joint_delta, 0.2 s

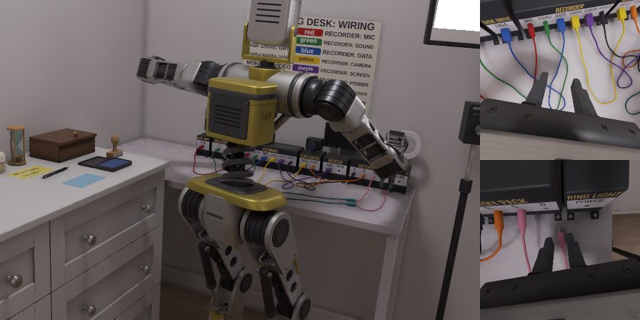R joints 45 19 -35 63 39 -71 -5, 619 -185 780, 38 18 -91, 42 -91 0, 22. L joints 58 89 -76 132 59 -56 42, 384 320 883, 46 -8 -89, -17 -98 0, 40. Torso joints 390. Base. Camera -1226 -873 1346, 77 58 -26, 61 -79 8

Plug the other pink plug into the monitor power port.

R493493498478497525491500 B500500500
